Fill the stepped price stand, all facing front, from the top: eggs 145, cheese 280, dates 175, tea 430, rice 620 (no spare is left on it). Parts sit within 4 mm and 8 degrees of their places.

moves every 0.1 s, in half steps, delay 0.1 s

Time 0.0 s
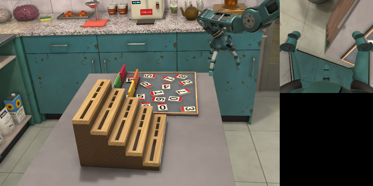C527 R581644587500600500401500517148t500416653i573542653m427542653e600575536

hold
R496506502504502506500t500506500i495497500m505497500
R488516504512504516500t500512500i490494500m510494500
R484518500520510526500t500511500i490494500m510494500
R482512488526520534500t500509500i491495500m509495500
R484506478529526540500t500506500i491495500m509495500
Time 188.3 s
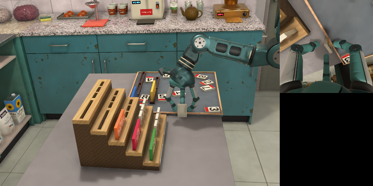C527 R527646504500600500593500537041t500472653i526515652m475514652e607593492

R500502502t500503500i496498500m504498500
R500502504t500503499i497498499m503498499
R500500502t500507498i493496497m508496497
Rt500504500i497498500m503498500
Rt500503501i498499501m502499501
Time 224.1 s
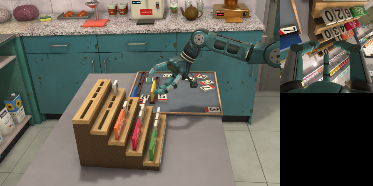C527 R504626505421543457488419442046t500469653i527516652m473516652e608593493

R541522541444576495500
R541522543446576495500
R541520541446576495500
R541518541444576495500
R541518543444576493500
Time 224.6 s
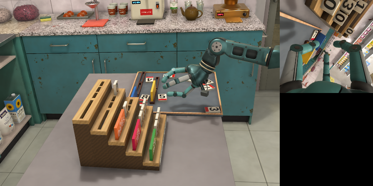C527 R516632518406535502465407510046t500469653i527516652m473516652e621593486

R541518543446576493500
R539516543446576493500
R539516543444576491500
R539514545442576491500
R541514547442574493500
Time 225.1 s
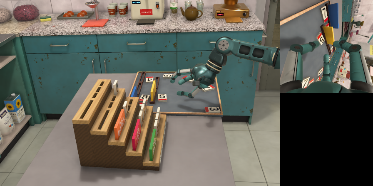C527 R528637531427554542492432573046t500469653i527516652m473516652e624592483

R541512547444574491500
R541512547442574489500
R541510547440572491500
R541508547440572491500
R543506547440572489500
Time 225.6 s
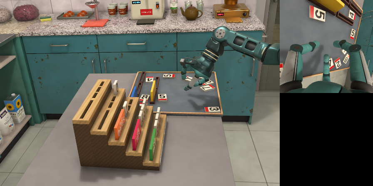C527 R540641543464583542547477585046t500469653i527516652m473516652e616593488

R543508545438570487500
R543514543438566487500
R538522534448556489500
R524530520468536492500
R512532508486516494500
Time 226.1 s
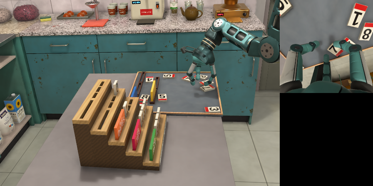C527 R552645554489599502589508544046t500469653i527516652m473516652e606592502

R504520500496506498500
hold
hold
hold
R500510500
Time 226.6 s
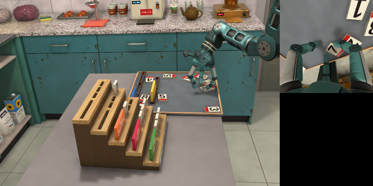C527 R554649554492600497593509536046t500469653i527516652m473516652e606592504

R500518498
R500518496
R500514498
R500510500
R500506500t500503500i498499500m502499500
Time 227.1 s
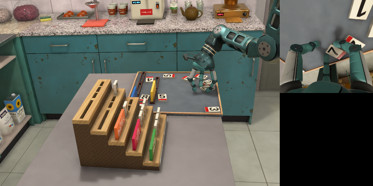C527 R554653554492600497593509537046t500469653i527516652m473516652e606592504

R500506500t500506500i496498501m504498501
R498508500
R498508500t500504500i496498500m504498500
Rt500501500i498499500m501499500
Rt500503498i495497498m505497498
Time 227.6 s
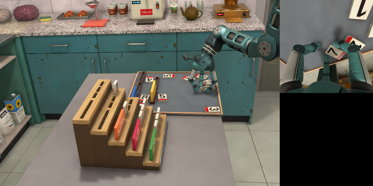C527 R554653554492600497593509537039t500475653i525514653m474515653e605592504

Rt500503498
R500500498t500503499i494497498m506497498
R500492498
R498484500
R500480500
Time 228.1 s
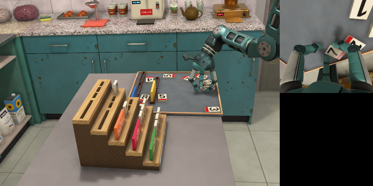C527 R554653554492600497593509537035t500478651i524514652m475514652e606592504

R500482500
R500486500
R500492500
hold
hold
